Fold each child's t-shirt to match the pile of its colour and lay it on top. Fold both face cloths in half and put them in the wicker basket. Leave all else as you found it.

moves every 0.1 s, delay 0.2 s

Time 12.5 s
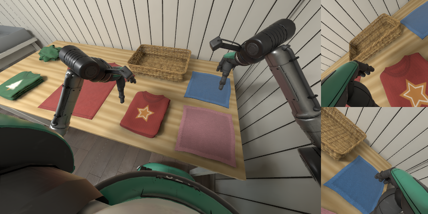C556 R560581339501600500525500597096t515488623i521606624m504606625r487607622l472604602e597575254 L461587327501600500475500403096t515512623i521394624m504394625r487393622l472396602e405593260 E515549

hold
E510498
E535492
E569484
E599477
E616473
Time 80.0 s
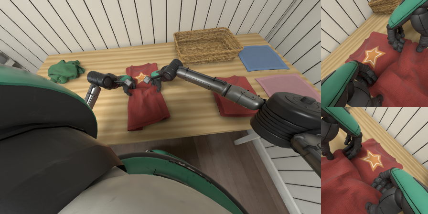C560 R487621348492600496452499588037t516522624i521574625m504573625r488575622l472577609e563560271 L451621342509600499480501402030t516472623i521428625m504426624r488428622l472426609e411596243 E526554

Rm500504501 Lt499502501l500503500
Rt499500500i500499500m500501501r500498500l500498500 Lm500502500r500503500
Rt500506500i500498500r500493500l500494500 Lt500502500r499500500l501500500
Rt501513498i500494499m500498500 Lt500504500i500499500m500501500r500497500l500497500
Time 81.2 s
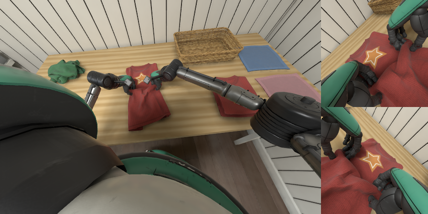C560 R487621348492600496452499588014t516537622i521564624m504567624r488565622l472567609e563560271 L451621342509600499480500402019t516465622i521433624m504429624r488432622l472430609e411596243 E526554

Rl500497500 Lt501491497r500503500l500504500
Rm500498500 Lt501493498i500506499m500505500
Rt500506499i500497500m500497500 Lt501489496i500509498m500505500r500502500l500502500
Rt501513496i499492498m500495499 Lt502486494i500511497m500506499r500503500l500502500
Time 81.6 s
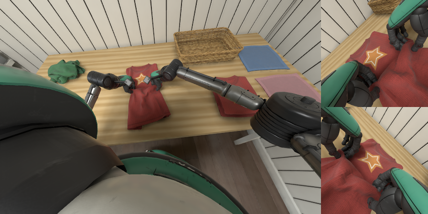C560 R487621348492600496452499588015t516535623i521564624m504565624r488562622l472563609e563560271 L451622342509600498480500402006t516456620i521438624m504434624r488435622l472434609e412596243 E526554

Rt502523490i499487496m500492498r500498500l500499500 Lt502484493i499513496m500506498r500503500l500503500
Rt502523489i499487495m500492497r500498500l500498500 Lt502483492i499514495m500506498r500503500
Rt503522489i500487495m500492497r500498500 Lt502481491i499516495m500507498r500503500l500503500
Ri500486495m500492498r500498500l500498500 Lt502481490m500507498
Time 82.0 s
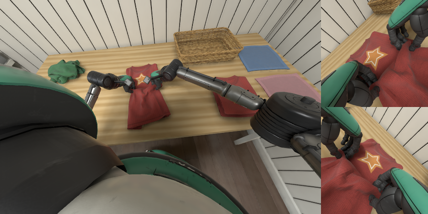C560 R487621348492600496452499588004t516542621i520560624m504561624r488560622l472562609e563560271 L451622342509600498480500402002t516455620i520438624m504437624r487439622l472437609e412596243 E526554

Rt503522489r500497500 Lt503480490i500517494m500507498r500502500
Rt503523489i499485495m500491498l500498500 Lt503479489i500518493m500508497r500502500l500502500
Rr500497500 Lr500502500
Rt503524488i499484494m501491497l500498500 Lm500508497r500502500
Rt503525488i499483494m501491497r500497499
Rl501498500 Ll501501500
Rt503525487m500490496 Lt502478488
Ri500482493r500497500
Rt503526486l500499500
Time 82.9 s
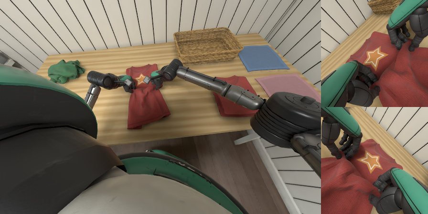C560 R487621348492600496452499588003t516542622i519560625m503559625r488557622l473557609e563560271 L451621342509600499480500402001t517455621i522438625m504438624r487442622l473441609e412596244 E526554

hold
Li498519493
hold
Rm501490496 Lm501508497
R501500499 L499499500r500502500
R501497500 L499496500
R501494500r500497499 L499493500
R501490500i501481493 L499490500m500508497
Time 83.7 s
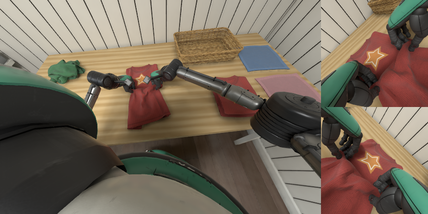C560 R487621348492600496452500588003t515542622i519560625m503559625r487556622l473556609e563560271 L451621342509600498480500402001t517455621i520438625m504439624r487443622l473441609e411595244 E526554

R501488500 L499488500l500501500
R501487500m501490496l500499500 L499486500
R501485500t503527486 L500485501t503477488i500519493
R501483500m501489496 L500484501
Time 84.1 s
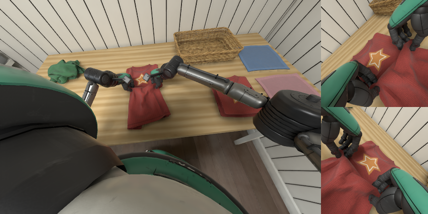C560 R487617348492600496452500588003t516542622i522560625m503559625r487556622l473556609e565558271 L451617342509600498480500402001t517455621i520438625m504439624r487444622l473442609e411595245 E526554

R501481500t503528486 L499481500m501508497
R500479500r500497499l500499500 L500478500i498520492m501509497r500501500
R500476500i498481492 L500476500l500501500
R501474500m501489495e504486503 L499474500t502476487
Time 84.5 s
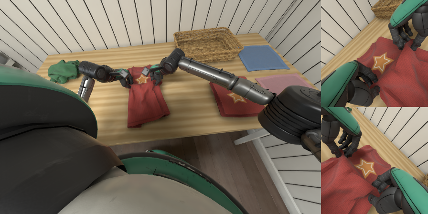C560 R488609348492600496452500588003t517541622i522560625m504558625r487555622l473555609e566555272 L451609342509600498480500402001t517455621i522438626m504439625r487444622l473442609e409595249 E526554

R501472501 L500472500
R500471500t502529485 L500470500
R500470500e503478504 L500469501i500521492
R501468500e504473504 L500469500
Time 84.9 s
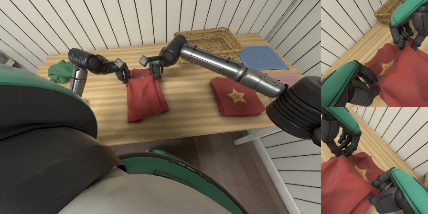C560 R488598348492600496452500588003t517541623i523559625m504559626r487554622l472554609e568549273 L451598342509600498480500402001t517455621i520438625m504439625r487445622l473443609e408594257 E526554

R501468500e502478503 L499468500m500509496
R501469500e502478502 L499468500r500501500
R500469501e501474502 L500468500e487484525
R501469501e500477501 L500469500e477474523
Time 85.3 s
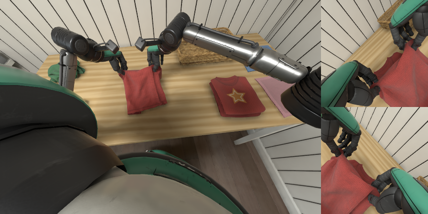C560 R488584348492600496452500588003t517542623i523560625m504559626r487554622l472554609e569539274 L450584342509600498480500402001t517455621i521438626m504439625r487445622l473443609e407591267 E526554

R500470500e499478500 L499470500e476471520
R500471500e499477500 L499471500e480472518
R500472500e498480499 L500472500e482472516
R501474500e498485499 L500474500e483472513
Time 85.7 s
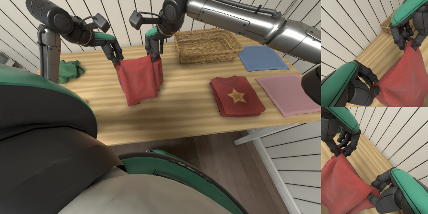C560 R488571348492600496452500588003t517542623i523560625m504559626r487554622l472554609e569528274 L450571342508600498479500402001t517455621i521438626m504440625r487445622l473443609e397579276 E526554

R501477500e498484499 L500477500e485473510
R501480500e498481498 L500479500e486474508
R500482500e498485498 L500482500e489477506
R500485500e498491499 L500485500e492482504
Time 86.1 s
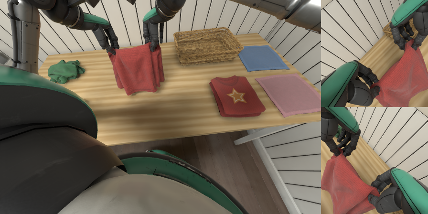C560 R488561348492600496452500588003t517542623i523560625m504559626r487554622l472554609e568521274 L450560342508600498479500402001t517455621i521438626m504440625r487445622l473443609e390567281 E526554

R500491500 L500491500
L500497500
hold
hold
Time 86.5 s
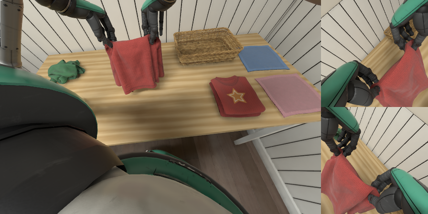C560 R488555348492600496452500588003t517542623i523560625m504559626r487554622l472554609e567518274 L450555342509600498479500402001t517455621i521438626m504440625r487445622l473443609e388562282 E526554

hold
hold
hold
hold
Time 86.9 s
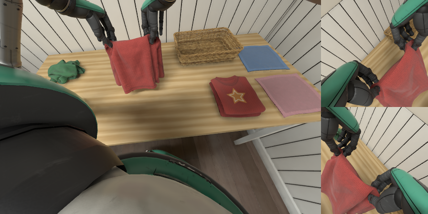C560 R488555348492600496452500588003t517542623i523560625m504559626r487554622l472554609e567518274 L450555342509600498479500402001t517455621i521438626m504440625r487445622l473443609e388562282 E526554

hold
hold
hold
hold
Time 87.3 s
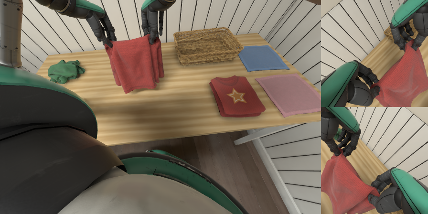C560 R488556348492600496452500588003t517542623i523560625m504559626r487554622l472554609e567518274 L450555342509600498479500402001t517455621i521438626m504440625r487445622l473443609e388562282 E526554

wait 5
Le505507503
Le510512506
R502499500 L501499500e509511506
R508499501502500500500 L508499501502500500500e502499504
R516498502503501500500 L516498502504500501500e496489505
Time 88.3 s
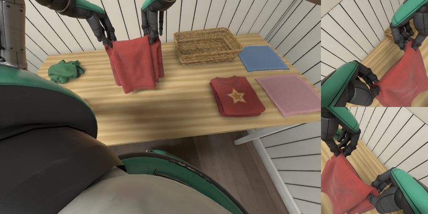C560 R488555348492600496452500588003t517542623i523560625m504559626r487554622l472554609e568518273 L450555342509600498479500402001t517455621i521438626m504440625r487445622l473443609e392566284 E526554

R523497502504501501500 L523497503504500501500
R528497503504501501500 L527496504504500500500
R532496505504500500500 L531496505504501500500
R532496505504500500500 L532496505504501500500e497462515
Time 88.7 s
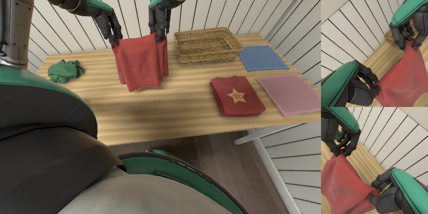C560 R497554349491600501454495588003t517542623i523560625m504559626r487554622l472554609e575519271 L459554344508600503479505402001t517455621i521438626m504439625r487445622l473443609e390558288 E526554

R529497504503501500500 L528496505504500500500e497461512
R525498503502501500500 L523496504e501472512
R522498503502500500500 L520497504502500499500e512496517
R525498504503500500500 L524498505503500499500e524516525
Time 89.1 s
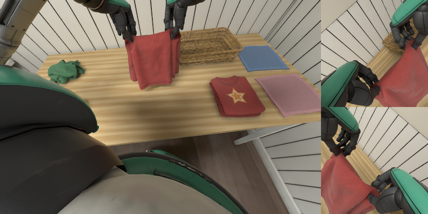C560 R509553351491599506454490588003t517542623i523560625m504559626r487554622l472554609e584520267 L471553346506599508478509403001t517454621i521438626m504439625r487445622l473443609e389543294 E526554

R533496506504501501500m500488495 L533497507503501500500e536523533
R540497507504501501500 L540496507504501501500e544521535
R543497507504501500500 L543496507505500501500
R542496506504501500500 L542496506505500500500
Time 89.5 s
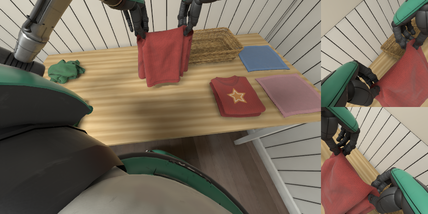C560 R523552354490599511455485588003t517542623i523560626m504559626r487554622l472554609e592522262 L485552349506599512477514404001t517454621i521438626m504439625r487445622l473443609e403551306 E526554

R540497505504501500500i497480492 L540497506504501500500
R538498506504501500500e515503486 L538497507504501500500l500501500
R537498507504500500500l500499500 L536498507504501500500
R536499506504500501500r501498500 L535499507504500500500
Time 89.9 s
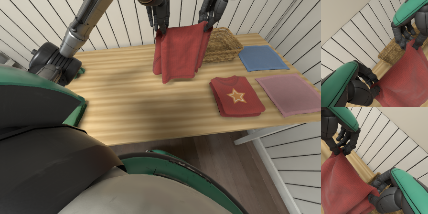C560 R540551357490598518456480587003t517542623i524560626m504559626r487554622l472554609e599525257 L503551353506598519476519405000t517454621i521438626m504439625r487445622l473443609e422554316 E526554

R535500506504501501500 L534500508505500500500
R536500507504501500500 L534500509505501500500
R537500508504501500500 L535501510504501500500
R538501509504501500500t502529485 L537501511504500500500
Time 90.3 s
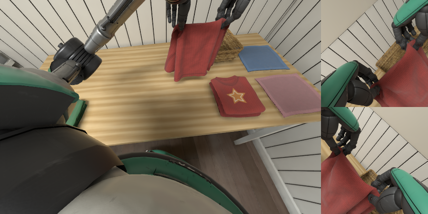C560 R556551360489597523456474586003t517542623i524560626m504559626r488554623l472553609e603528252 L518550356505597525476525406000t517454621i522438626m504439625r487446622l473444609e435554320 E526554

R540501511504501500500 L538501511504500500500
R539502511504501500500 L538502512504500500500
R538502511504501500500m501487494e500504500 L538502513505501500500e528493501
R537502511504501500500r500497499e499504502 L536502512505501500500e527492500
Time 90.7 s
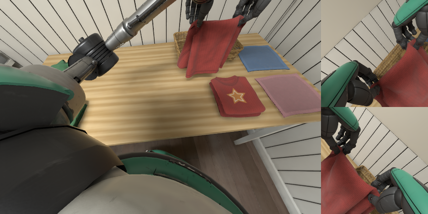C560 R572551365489595529457469585003t517542623i524560626m504559626r488554623l472553609e604532251 L535551361504595530475530408000t517454621i522438626m504439625r487446622l473444609e450552322 E526554

R536501510505500500500e497506505 L534502512504500499500
R534502509504500500500e495506506 L532503512504500499500
R532502509504501500500e495502506 L530502511504501500500
R528502509504501500500 L526503510504501500500
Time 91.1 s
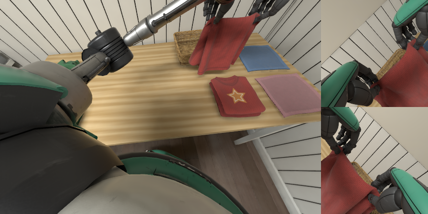C560 R588552370488593535458464583003t518542623i524560626m504559626r487553622l472553609e603534253 L550551366504593536474536410000t517454621i522438626m504439625r487446622l473444609e462549321 E526554

R524502508504501500500 L522503509504501499500
R519503506504501500500 L518503508504500499500
R514503504505501500500i496479491 L513503506504500500500
R511504502504501500500 L509505504503500500500
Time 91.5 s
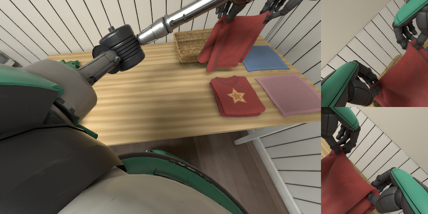C560 R598553373488591540459459581003t518542623i524560626m504559626r487553622l472553609e600535255 L561552370504591542473541413000t517454621i522438626m504439625r487446622l473444609e471547319 E526554

R507506502 L505507503
R504509502 L503510503
R502512501 L502513502
R503513501 L501514501
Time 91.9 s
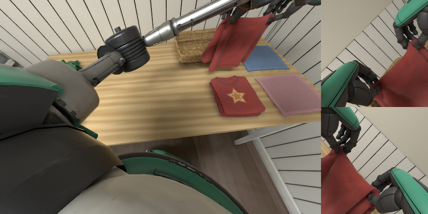C560 R602555375488589544459456580003t517542623i523560626m504559626r487553622l472553609e599537256 L564555372504590544473544414000t517454621i522438626m504439625r487446622l473444609e474548318 E526554

R503511501 L501512500
R501508500 L501508501
R501504499 L500504500
hold
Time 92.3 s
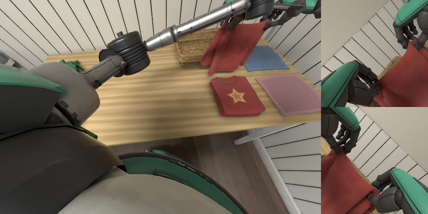C560 R603561375488589543459456580003t517542623i523560626m504559626r487553622l472553609e599539257 L565560372504590544473544414000t517454621i522438626m504439625r487446622l473444609e474550318 E526554

hold
hold
hold
R500499500
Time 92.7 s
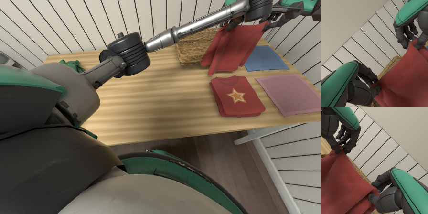C560 R603561375488589543459456580003t517542623i523560626m504559626r487553622l472553609e599539256 L565561372504590544473544414000t517454621i522438626m504439625r487446622l473444609e474550318 E526554

hold
hold
hold
hold
